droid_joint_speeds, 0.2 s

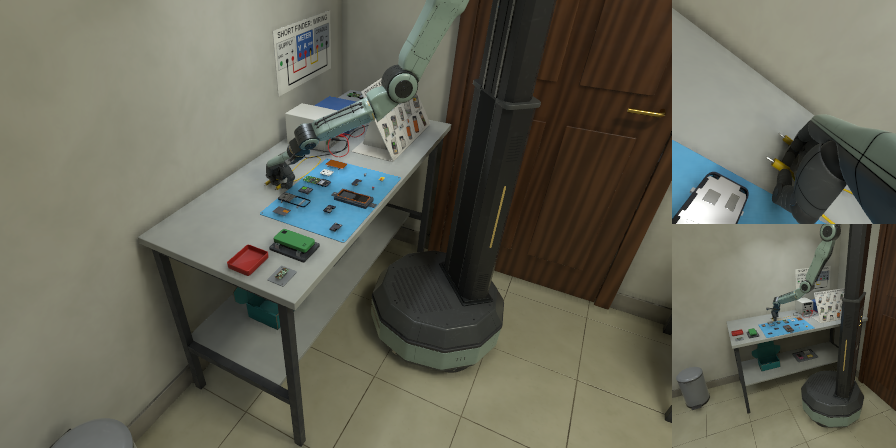R joints 1 20 50 -36 -48 64, 652 -85 797, -2 -2 -100, 70 -72 0, 0, tips 22 44 127, 24 69 129, 8 53 85, -13 49 75. Torso joints 837. Base. Camera 706 1368 1668, -14 -80 -59, -98 18 -1

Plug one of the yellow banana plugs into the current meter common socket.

[0.00, 0.01, -0.01, 0.00, 0.00, 0.00, 1.00, 0.000, 0.000, 0.000, 0.000, 0.000, 0.000, 0.000, 0.000, -0.012, 0.000, 0.000, -0.009, 0.000, 0.000, 0.000, 0.00]
